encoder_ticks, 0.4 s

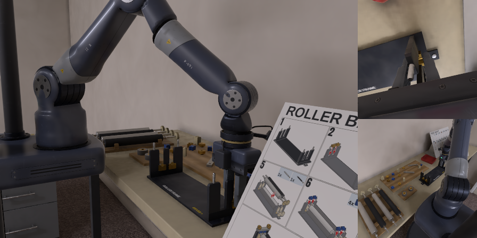R joints 58 56 72 -1 52 -57, 342 -451 42, -1 0 -100, 0 -100 0, 24. Torso joints 496. Base. Camera -94 -979 337, 48 86 -17, 87 -49 0
2705,2691,2864,2040,2642,1396,24,496,0,0,2048

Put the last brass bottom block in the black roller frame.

2695,2597,2866,2041,2732,1402,33,496,0,0,2048
